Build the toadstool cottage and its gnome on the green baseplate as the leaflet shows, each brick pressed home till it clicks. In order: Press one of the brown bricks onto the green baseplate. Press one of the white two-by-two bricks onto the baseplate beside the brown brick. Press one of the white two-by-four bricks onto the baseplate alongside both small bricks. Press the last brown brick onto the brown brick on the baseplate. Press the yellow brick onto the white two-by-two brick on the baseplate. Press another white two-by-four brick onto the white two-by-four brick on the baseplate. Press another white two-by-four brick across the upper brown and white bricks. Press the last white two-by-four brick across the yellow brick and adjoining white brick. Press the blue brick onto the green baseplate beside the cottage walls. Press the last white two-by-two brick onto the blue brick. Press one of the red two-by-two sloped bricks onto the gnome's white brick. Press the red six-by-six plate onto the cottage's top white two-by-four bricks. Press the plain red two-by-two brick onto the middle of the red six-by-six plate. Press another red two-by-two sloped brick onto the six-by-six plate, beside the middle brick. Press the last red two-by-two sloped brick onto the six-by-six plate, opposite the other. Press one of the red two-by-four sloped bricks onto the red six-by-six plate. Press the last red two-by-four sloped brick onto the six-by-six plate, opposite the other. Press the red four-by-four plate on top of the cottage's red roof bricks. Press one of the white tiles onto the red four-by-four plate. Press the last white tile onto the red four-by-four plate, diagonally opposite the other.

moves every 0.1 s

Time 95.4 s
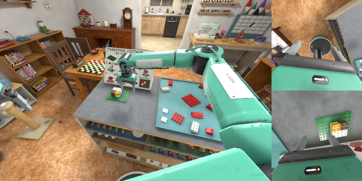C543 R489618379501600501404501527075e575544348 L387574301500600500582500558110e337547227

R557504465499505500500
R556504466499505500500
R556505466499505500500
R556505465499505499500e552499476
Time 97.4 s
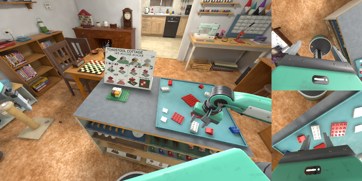C543 R584625320500600500417500556046e657561265 L386574302500600500582500558110e337547228

R500499499
hold
hold
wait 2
R499500499
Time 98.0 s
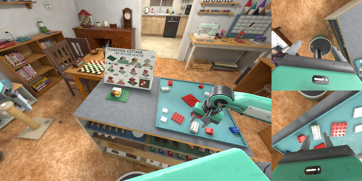C543 R584625320500600500417500556046e657561265 L386574302500600500582500558110e337547228

hold
hold
hold
R501505500
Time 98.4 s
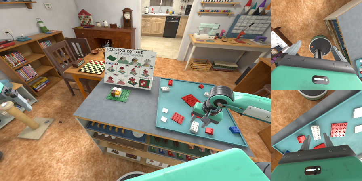C543 R584626320500600500417500556046e657561265 L386574302500600500582500558110e337547228

R502512500500501500500
R502518500
R501520500
R500516499
